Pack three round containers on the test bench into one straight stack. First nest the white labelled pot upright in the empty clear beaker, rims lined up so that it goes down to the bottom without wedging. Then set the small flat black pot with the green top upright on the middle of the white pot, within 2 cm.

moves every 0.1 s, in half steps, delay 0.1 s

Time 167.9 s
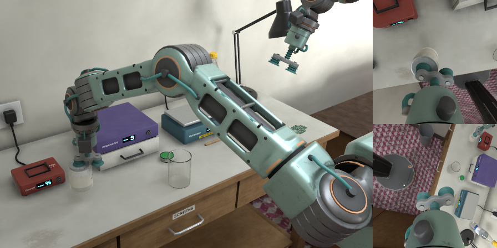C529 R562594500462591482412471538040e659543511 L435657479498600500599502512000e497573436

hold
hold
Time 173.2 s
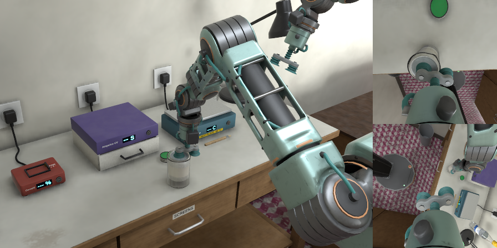C529 R562594500462591482412471538040e659543511 L501666506496600500596504528000e520563447

hold
L500498498
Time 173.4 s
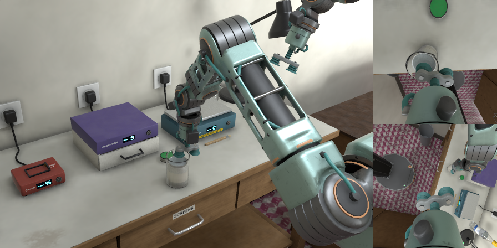C529 R562594500462591482412471538040e659543511 L501666507498600500596502528040e519563447

L500494500
L502484500
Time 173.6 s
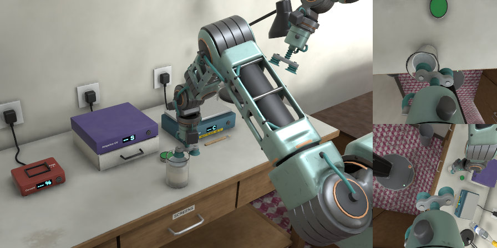C529 R562594500462591482412471538040e659543511 L501666506498600500596502528040e519563447

L500470502
L495452511504504502500
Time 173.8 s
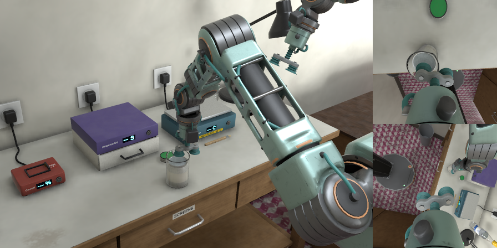C529 R562594500462591482412471538040e659543511 L501664506498600500596501528040e519562446

L492440523511510505500
L486446540519518508500
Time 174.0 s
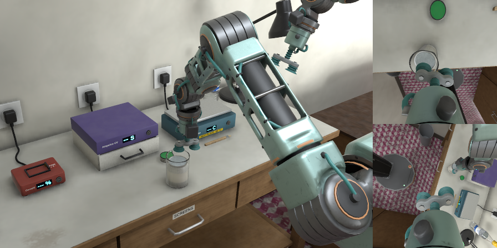C529 R562594500462591482412471538040e659543511 L501659507498600501596502527040e520560445

L481464556521522510500
L474484569521526510500
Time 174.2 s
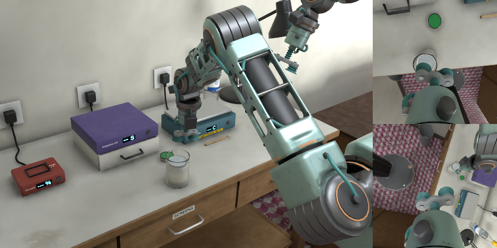C529 R562594500462591482412471538040e659543511 L500653511495600508598503521040e521557443

L475502575517528510500
L475522573505530508500
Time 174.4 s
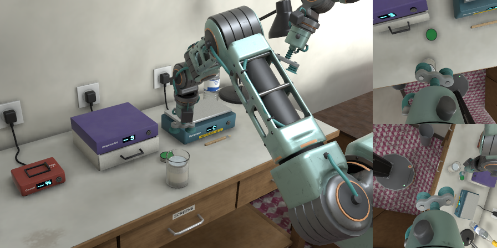C529 R562594500462591483412470538040e659543511 L497651518493598516599505512040e521559445

L476540567494530505500
L482556548484528500500
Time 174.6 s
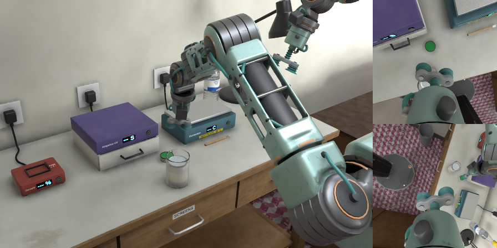C529 R562594500462591483412471538040e659543511 L494653526491598519600508502040e522565449

L491568529479526494500
L495574515477522492500
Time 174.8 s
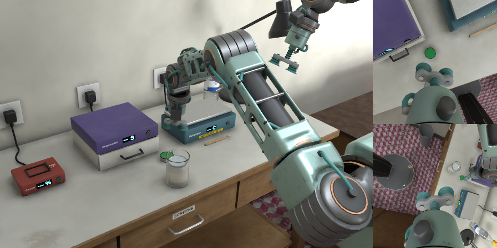C529 R562594500462591483412471538040e659543511 L492658532493599514599508491040e522575455

L499576508479518492500
L500564502487512495500
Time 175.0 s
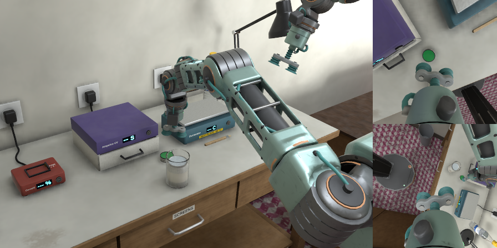C529 R562594500462591483412471538040e659543511 L491666533497600506598504482040e523586460

L502548500496506498500
L500524500
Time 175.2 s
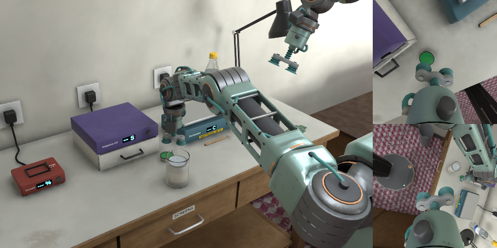C529 R562594500462591482412471538040e659543511 L491674534500600500597500477040e523596462

L500508500
hold
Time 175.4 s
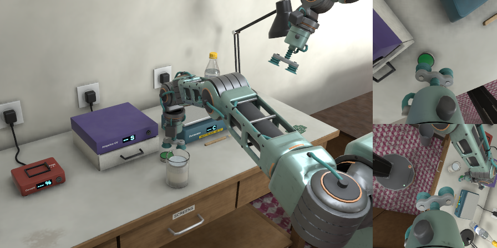C529 R562594500462591482412471538040e659543511 L491677534500600500597500476040e523599463

hold
L500516500500500500460
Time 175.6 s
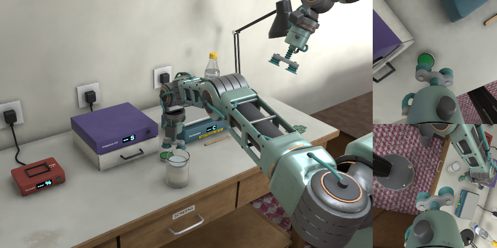C529 R562594500462591482412471538040e659543511 L491677534500600500597500476040e523599463

L498534502
L498538502
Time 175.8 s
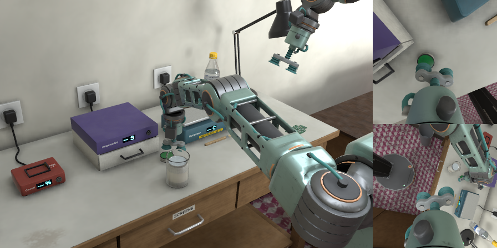C529 R562594500462591482412471538040e659543511 L491679534500600500597500476040e523600463

L500534502
L500526500
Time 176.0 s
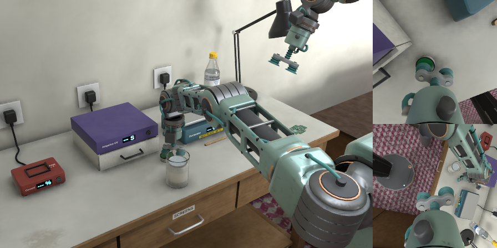C529 R562594500462591482412471538040e659543511 L491683534500600500597500476000e523604463

L500520500
L500512500
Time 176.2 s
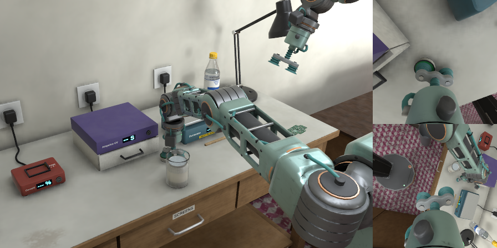C529 R562594500462591482412471538040e659543511 L491686534499600500597501476000e523607464

L502506498
L502496498
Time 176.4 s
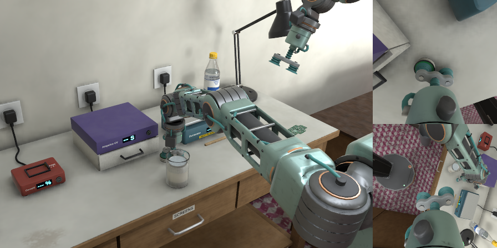C529 R562594500462591483412470538040e659543511 L491686534498600501597503476000e523607464

L502484498
L502464500
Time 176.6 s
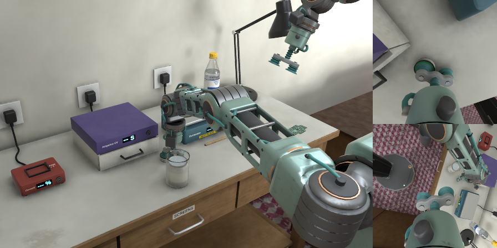C529 R562594500462591482412471538040e659543511 L491686534497600501597503476000e524606464

L502448498
L502444496
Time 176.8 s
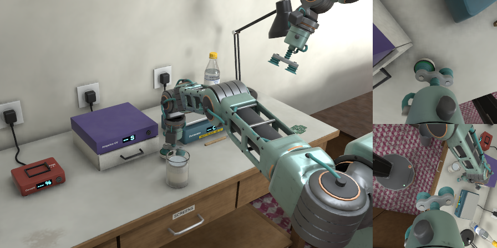C529 R562594500462591482412471538040e659543511 L491681535497600501597503476000e524603464

L500448498497500492500
L500460500
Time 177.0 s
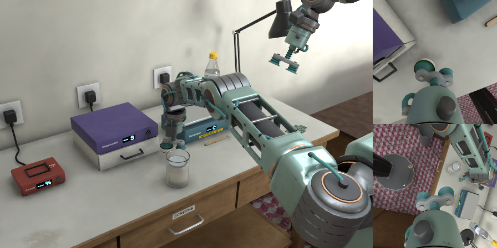C529 R562594500462591482412471538040e659543511 L491675534497600501597503476000e524599463

L500476498
L500488498497500492500
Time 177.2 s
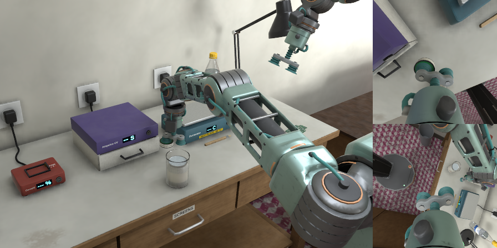C529 R562594500462591482412471538040e659543511 L491672535498600500597502476000e524596463

hold
L502500498499500492500
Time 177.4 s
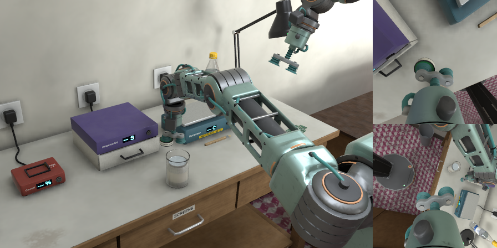C529 R562594500462591482412471538040e659543511 L491671534499600500597501476000e524596463

L502500498499500492500
hold
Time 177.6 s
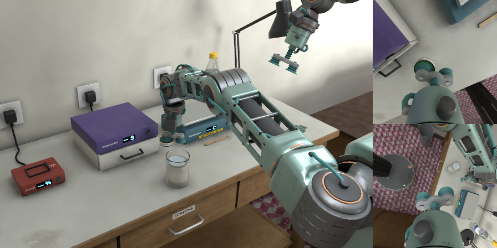C529 R562594500462591482412471538040e659543511 L491671534499600500597501476000e524596463

hold
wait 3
L502500496
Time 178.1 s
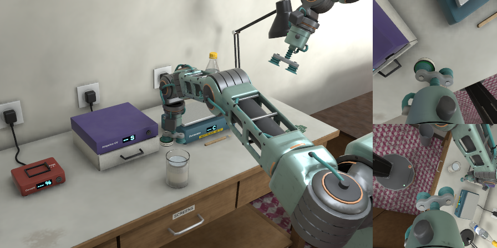C529 R562594500462591482412471538040e659543511 L491671534500600500597500476000e523596462

hold
hold
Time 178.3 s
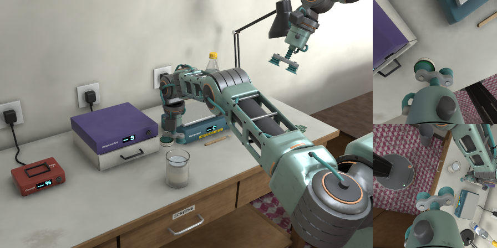C529 R562594500462591482412471538040e659543511 L491671534500600500597500476000e523596462

hold
L500484498
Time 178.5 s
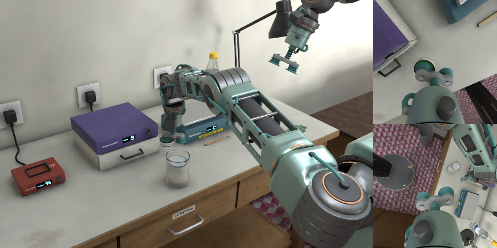C529 R562594500462591482412471538040e659543511 L491671534500600500597500476000e523595462

L500464498497500492500
L501442492497500490500
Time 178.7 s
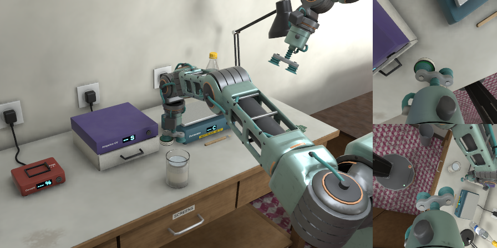C529 R562594500462591482412471538040e659543511 L491669534500600500597500476000e523595462

L506432481497500490500
L512434455497500488500
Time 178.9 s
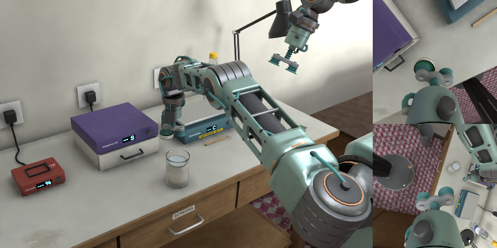C529 R562594500462591482412471538040e659543511 L491662533501600500597499476000e523591461

L519446428497500486500
L523468409497500486500e488392441
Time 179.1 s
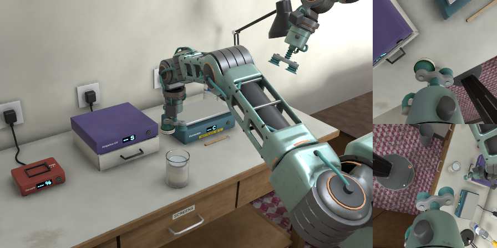C529 R562594501462591482412471538040e659543511 L492655528503600500597497476000e523581458

L527488403495500486500e492410442
L525504407494498484500e483436447
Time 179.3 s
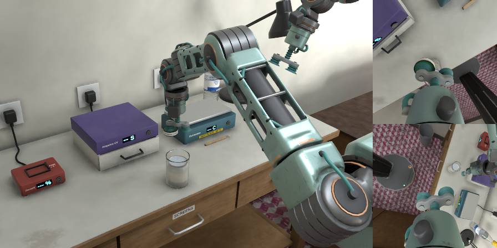C529 R562594500462591482412471538040e659543511 L495653518505600499597495476000e522569452

L521516424e476458456
L515526448495500490500e479484474
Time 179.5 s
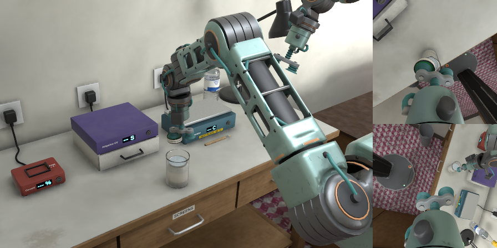C529 R562594500462591482412471538040e659543511 L498653509508600499597492477000e521561446

L509528469e483500488
L503520486497500492500e485506495
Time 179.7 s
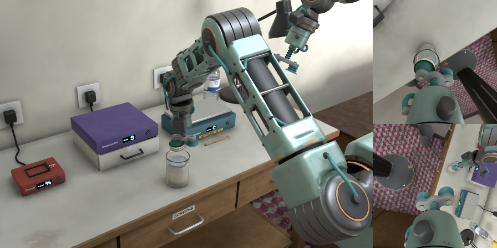C529 R562594500462591482412471538040e659543511 L500656504509600498597491477000e520558444

Le488506497
Le490504497
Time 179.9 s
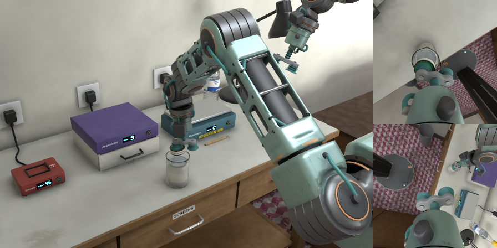C529 R562594500462591482412471538040e659543511 L500658503510600498597490477000e519559444

Le492502497
Le492502497
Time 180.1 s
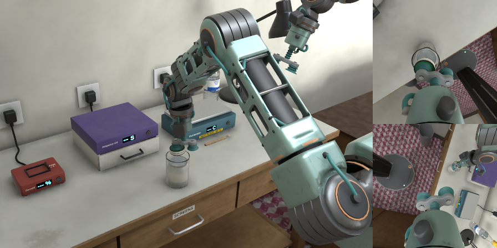C529 R562594500462591482412471538040e659543511 L500658503510599498597490477000e519559444

Le491504495
Le489504495
L500502500
L500512502
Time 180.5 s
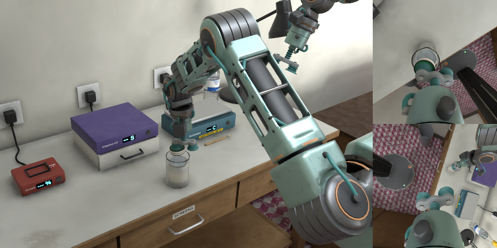C529 R562594500462591482412471538040e659543511 L500658503510599498597490477000e519559444

L500522504
L500528504
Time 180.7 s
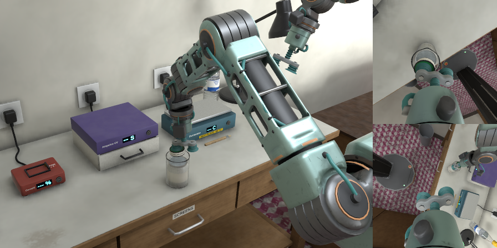C529 R562594500462591482412471538040e659543511 L500660503510599497597490477000e519559444

L500526502
L500522498
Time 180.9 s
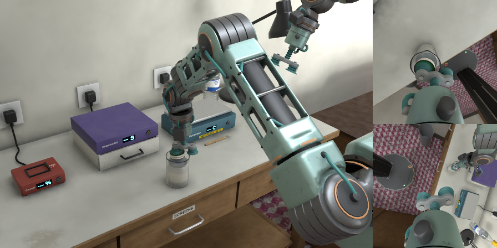C529 R562594500462591482412471538040e659543511 L500663504510599497597490477000e519561445

L500514498
L502508498
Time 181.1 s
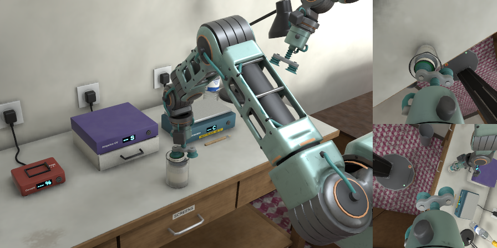C529 R562594500462591482412471538040e659543511 L500665504510599497597490477000e518563446

hold
hold
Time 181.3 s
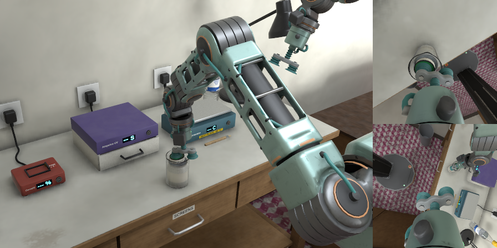C529 R562594500462591482412471538040e659543511 L500666504510600498597490477000e518563446

L500500500
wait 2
L500500500500500500530
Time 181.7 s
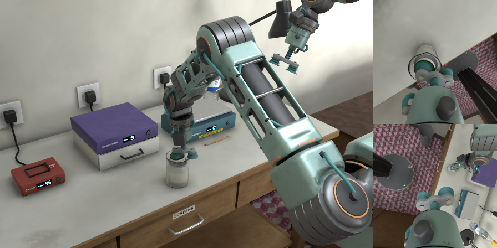C529 R562594500462591482412471538040e659543511 L500666504510600498597490477000e518563446

hold
hold
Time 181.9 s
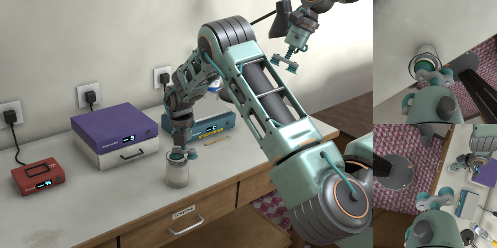C529 R562594500462591482412471538040e659543511 L499666504507600498597493477000e519563446

hold
hold
